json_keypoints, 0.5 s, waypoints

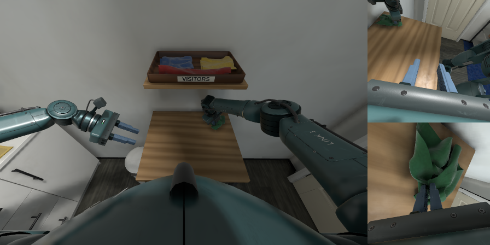R 622 -191 30, 23 -34 -91, 52 -75 41, 7. L 374 185 226, 1 -82 -57, -100 -1 1, 39. Base. Head 0 48. Camera 108 0 597, 67 0 -74, 0 -100 0
{"right": {"points": [593.9, -150.2, 139.1, 615.0, -180.3, 24.0, 629.2, -200.8, 35.2]}, "left": {"points": [373.0, 283.5, 294.6, 344.5, 184.7, 226.2, 403.1, 185.5, 225.8]}, "base": [0.0, 0.0, 0.000], "head": [0.001, 0.838]}

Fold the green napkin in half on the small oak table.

{"right": {"points": [591.4, -147.2, 137.9, 614.3, -179.9, 24.3, 624.7, -194.9, 32.4]}, "left": {"points": [373.1, 283.5, 294.6, 344.6, 184.7, 226.2, 403.2, 185.5, 225.7]}, "base": [-0.2, -0.2, 0.000], "head": [0.003, 0.836]}
